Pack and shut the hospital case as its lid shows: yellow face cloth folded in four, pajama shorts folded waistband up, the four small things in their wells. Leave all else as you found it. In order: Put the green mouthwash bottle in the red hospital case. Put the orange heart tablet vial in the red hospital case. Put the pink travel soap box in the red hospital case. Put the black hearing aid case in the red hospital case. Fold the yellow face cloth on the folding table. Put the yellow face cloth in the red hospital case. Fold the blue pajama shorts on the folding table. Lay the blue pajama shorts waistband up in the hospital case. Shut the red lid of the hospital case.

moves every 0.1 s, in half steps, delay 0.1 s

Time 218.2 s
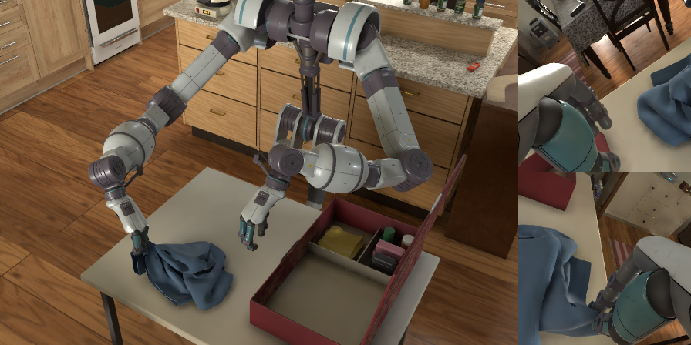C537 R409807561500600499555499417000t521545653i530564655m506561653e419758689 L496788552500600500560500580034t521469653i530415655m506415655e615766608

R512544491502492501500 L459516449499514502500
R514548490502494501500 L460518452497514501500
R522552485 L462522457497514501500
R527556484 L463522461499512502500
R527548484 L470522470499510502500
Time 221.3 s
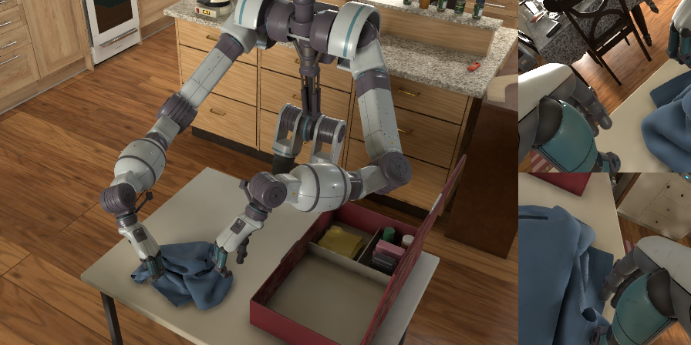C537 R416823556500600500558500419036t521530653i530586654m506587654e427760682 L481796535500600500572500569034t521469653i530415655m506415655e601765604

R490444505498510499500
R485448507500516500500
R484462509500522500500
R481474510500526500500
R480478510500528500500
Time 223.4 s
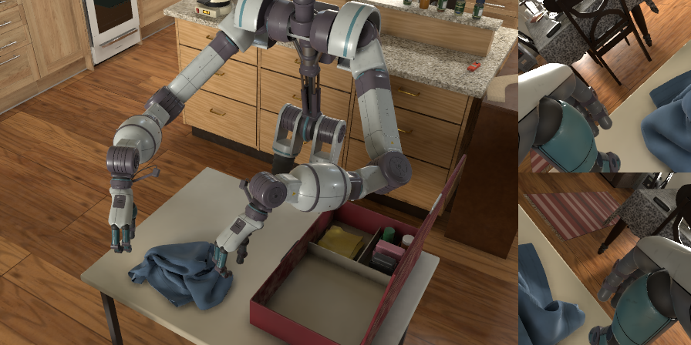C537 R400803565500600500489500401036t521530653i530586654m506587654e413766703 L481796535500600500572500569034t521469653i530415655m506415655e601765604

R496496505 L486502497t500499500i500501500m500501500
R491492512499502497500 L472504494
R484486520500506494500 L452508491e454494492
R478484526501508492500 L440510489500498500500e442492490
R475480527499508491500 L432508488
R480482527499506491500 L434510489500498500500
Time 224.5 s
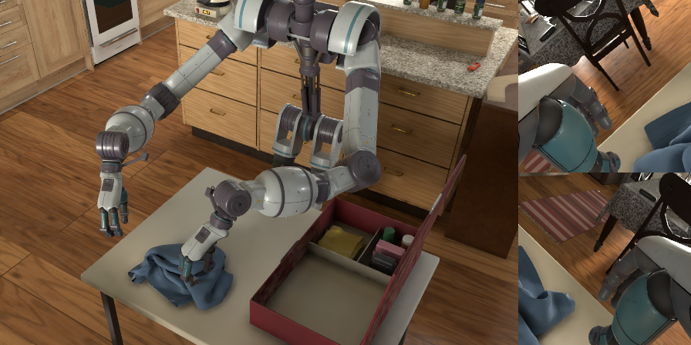C537 R392795577511599497479499402036t521530653i530586654m506587654e407766714 L454800530500600501571499570032t521469653i530416655m506416655e571762603

R479472546495510483500e479500546 L454532503
R478470554494510481500 L465540509
R482466557493510478500 L468542512
R481466559494512476500 L473546511
R481468559494512476500 L474550514
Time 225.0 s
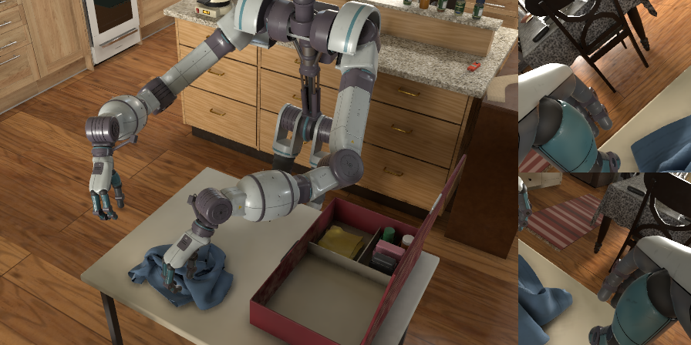C537 R388787589526596491471499404036t521530653i530586654m506587654e403767728 L443809531500600501571499570032t521469653i530416655m506416655e561764606

R484468556494510476500 L479554512
R487468553494510476500 L481558510
R492470546493508478500 L487564506
R495474537494506481500 L494564504
R499480527495504483500 L499554504
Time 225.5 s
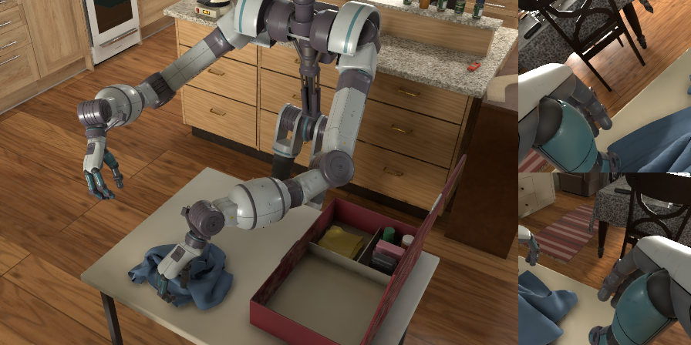C537 R385779602543589482462499408036t521530653i530586654m506587654e401769741 L439824534500600501571499570032t521469653i530416655m506416655e556768610

R500486519496502488500 L500542500e498508506
R499492508 L501520498
hold
hold
L500500500
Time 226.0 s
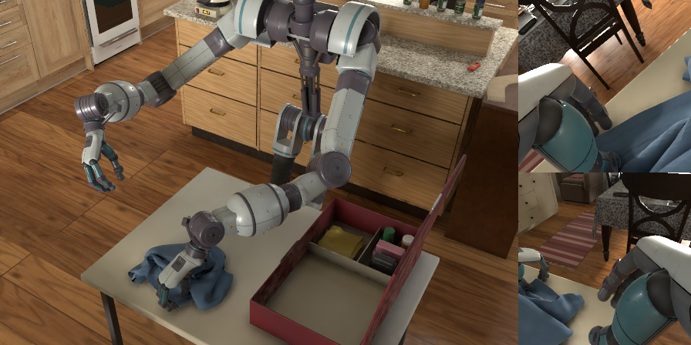C537 R385776605548585479461500408036t521530653i530586654m506587654e401770743 L438831534500600501571500570032t521469653i530416655m506416655e556769611

R502502501
hold
hold
hold
L500504500
L500506500
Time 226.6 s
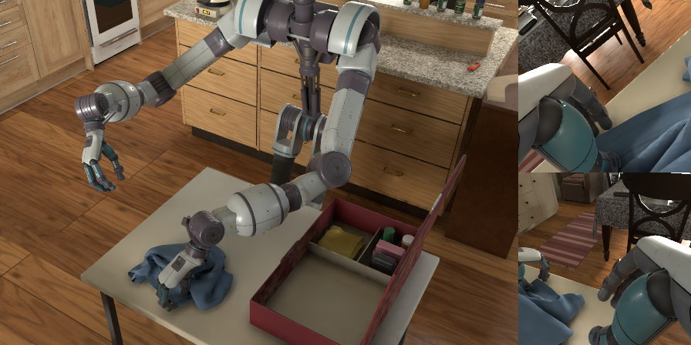C537 R386776605548585479461500408036t521530653i530586654m506587654e401770743 L438831534500600501571500570032t521469653i530416655m506416655e556769611

L500508500
L500506500
L500506500
L500508500
L500508500
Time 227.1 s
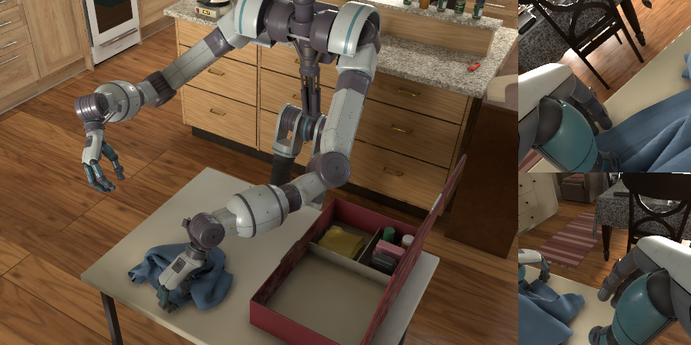C537 R386776605548585479461500408036t521530653i530586654m506587654e401770743 L438833534500600501571500570032t521469653i530416655m506416655e555769611

L500508500
L500510500
hold
hold
Lt500498500i500502500m500502500
Lt500495500i500505500m500505500
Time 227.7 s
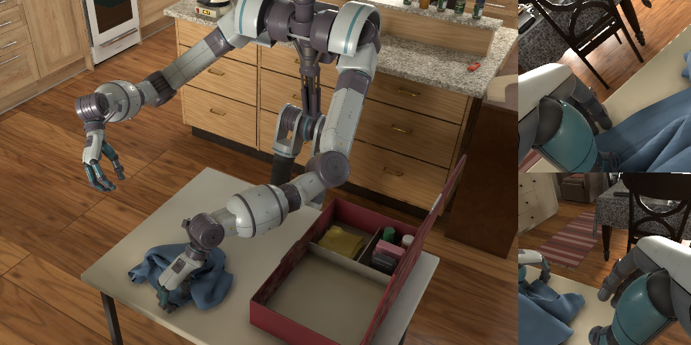C537 R386776605548585479461500408036t521530653i530586654m506587654e401770743 L438833534500600501571499570032t521468653i530416655m506416655e555769611

Lm500505500
L500506500t501495500i500505500m500505500
Lt501494500i500505500m500505500
L501508498i500505500m500505500
Lt500494500i500506500m500506500
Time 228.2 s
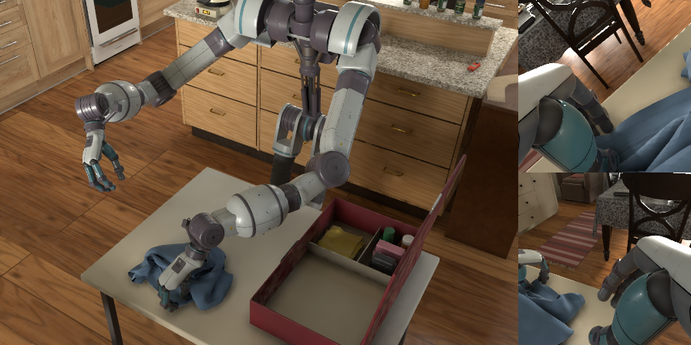C537 R386776605548585479461500408036t521530653i530586654m506587654e401770743 L438833534500600501571499570019t521464654i530423655m506424655e555769611

Lt500494500i500506500m500506500
Lt500493500i500506500m500506500
L501508498t500493499i500506499m500506499
Lt501497499i500506499m500506499
Li500506500m500506500
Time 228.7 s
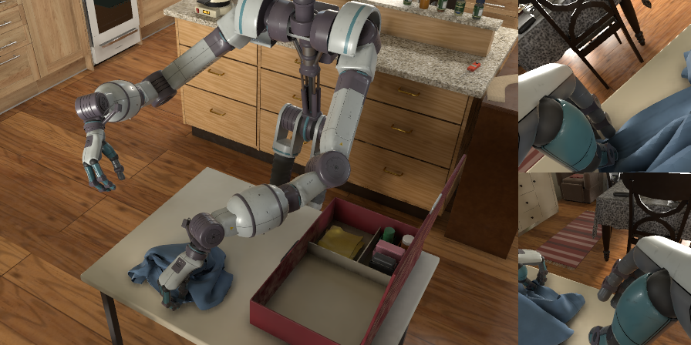C537 R386776605548585479461500408036t521530653i530586654m506587654e401770743 L438833534500600501571499570005t521458654i530432655m506433655e555769611

Lm500505500
Li500506499m500504500
Lt501487497i499508497m500503498
Lt503476493i499514494m501506496
Lt504468488i499519491m501509495
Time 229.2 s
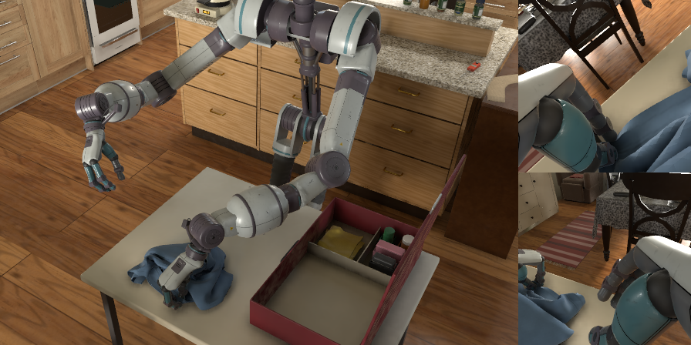C537 R386776605548585479461500408036t521530653i530586654m506587654e401770743 L438833534500600501571499570000t521456653i530437655m506438654e555769611

L500508500m501509495
hold
Lm501509495
hold
L503510499t505470488
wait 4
L502508501
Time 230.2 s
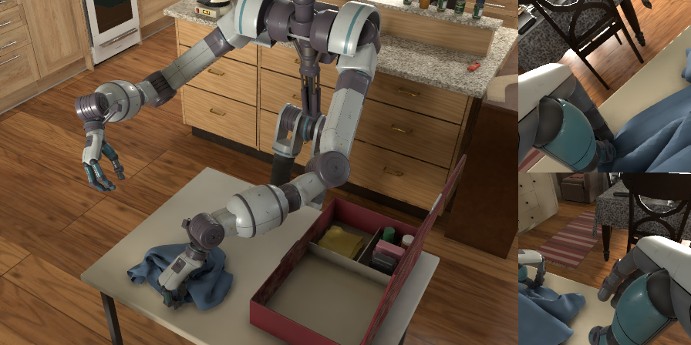C537 R386776605548585479461500408036t521530653i530586654m506587654e401770743 L438833534500600501571500570000t520455653i525436655m506438654e555769612

hold
hold
Li503521491
L503510499
hold
L500508500
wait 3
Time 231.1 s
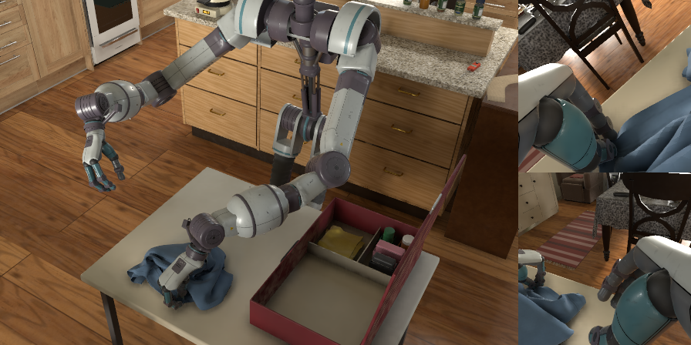C537 R386776605548585479461500408036t521530653i530586654m506587654e401770743 L438833534500600501571500570000t522454653i531437655m506439654e555769611

L501492503
L502478505
L504458508498500499500
L505442508
L508434513
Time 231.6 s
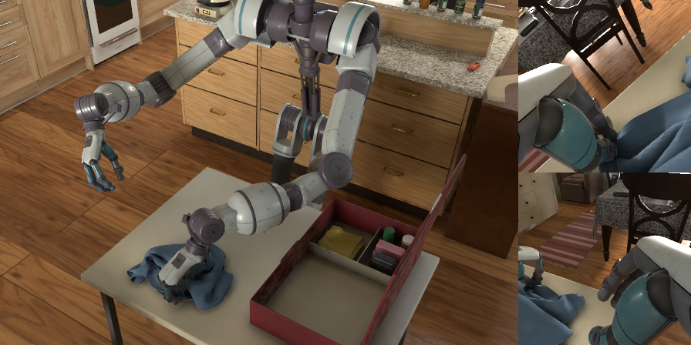C537 R385776605548585479461500408036t521530653i530586654m506587654e401770743 L439825535500600500571500570000t522454653i531437655m506439654e558769610

L508436518499498502500
L511438523497498503500
L513440524497498503500
L514440526497498503500
L515440529497496503500e533498491
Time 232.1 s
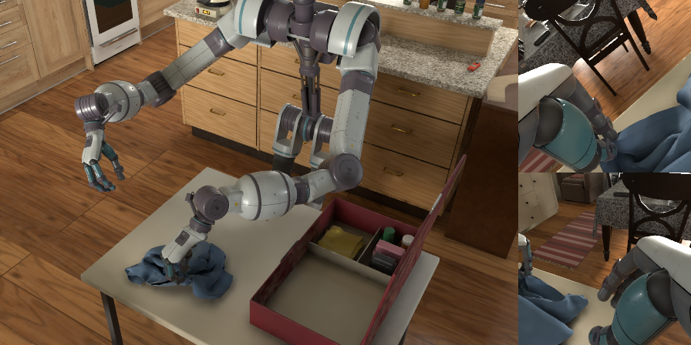C537 R385776605548585479461500408036t521530653i530586654m506587654e401770743 L442809541498600497570504572000t522454653i531437655m506439654e566769608

L514442531497496503500
L515442529497498503500
L515442529497498503500
L515442529497496503500
L515440529497496503500
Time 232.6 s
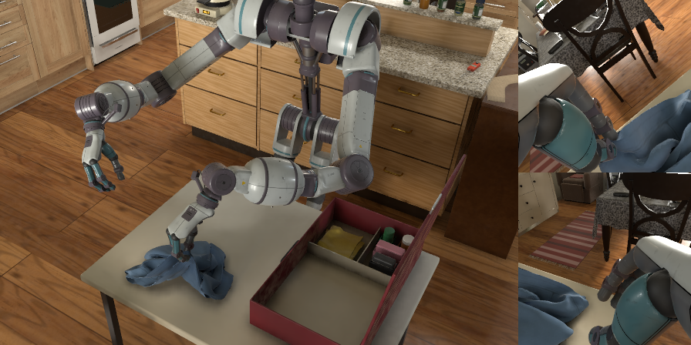C537 R385776605548585479461500408036t521530653i530586654m506587654e401770743 L446794548494600492567510573000t522454653i531437655m506439654e574769607

L515440529497498503500m501509495
L515440529497498503500
L516440527496498505500
L516440527494496504500e517490493
L514440526494496506500e517490493
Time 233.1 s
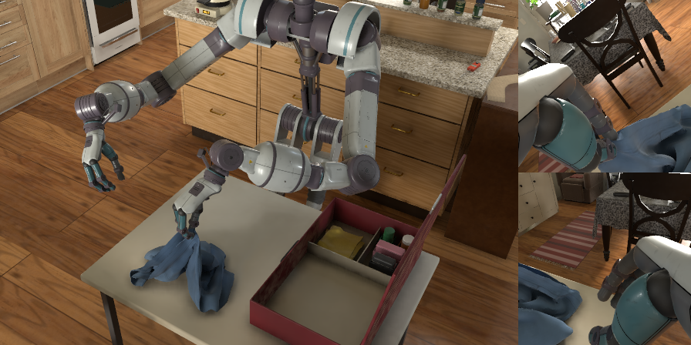C537 R386776605548585479461500408036t521530653i530586654m506587654e401770743 L450778555490599488565516575000t522454653i531437655m507439654e578769606

L514438526491496507500e515492495
L516440527491496507500e514498497
L516438525491496507500e510496495
L515436524491496507500e508492495
L515438524491494507500e506492494
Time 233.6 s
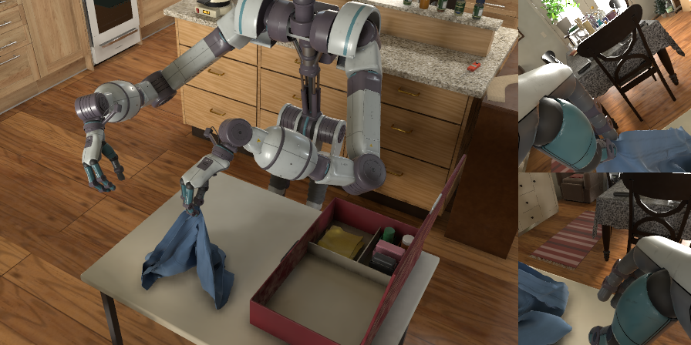C537 R386776605548585479461500408036t521530653i530586654m506587654e401770743 L453762561484596479560526575000t522454653i531437655m507439654e582767605

L514438526491496507500
L515440524491496507500
L513440522491496507500
L512450519492496505500
L507464515
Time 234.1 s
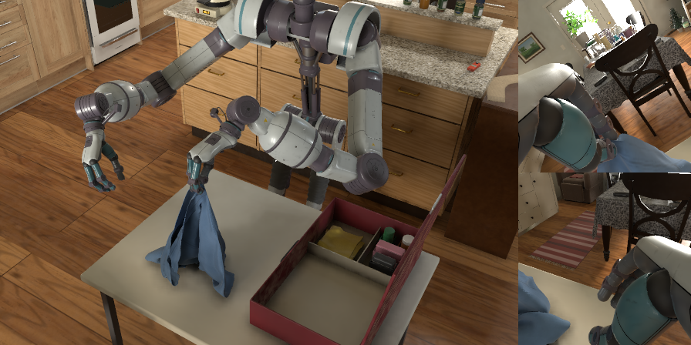C537 R386776605548585479461500408036t521530653i530586654m506587654e401770743 L457747567478593471555537575000t522454653i531437655m507439654e583766604

L504482508497498501500
hold
L500500500
hold
hold
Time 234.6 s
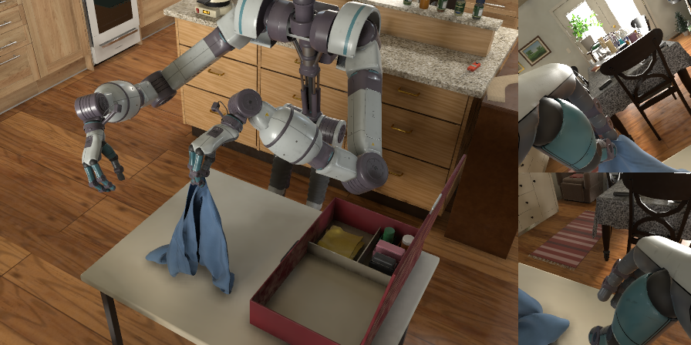C537 R386776605548585479461500408036t521530653i530586654m506587654e401770743 L457744568478593469555538575000t522454653i531437655m507439654e582765603

hold
hold
hold
hold
hold
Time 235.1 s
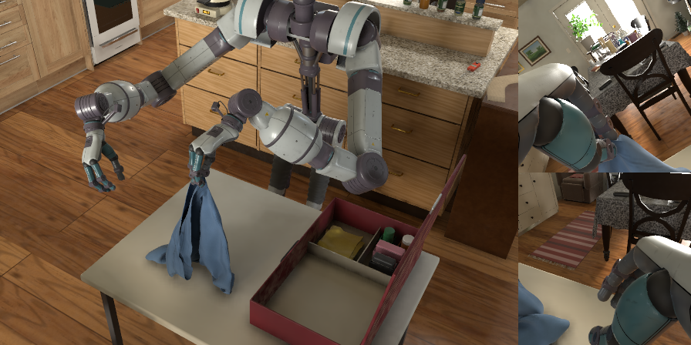C537 R386776605548585479461500408036t521530653i530586654m506587654e401770743 L457744568478593469555538575000t522454653i531437655m507439654e582765603

hold
hold
hold
hold
hold
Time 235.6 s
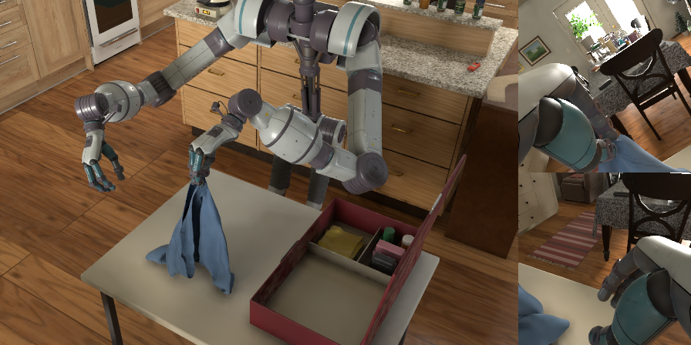C537 R386776605548585479461500408036t521530653i530586654m506587654e401770743 L457744568478593469555538575000t522454653i531437655m507439654e582765603

hold
hold
hold
hold
hold
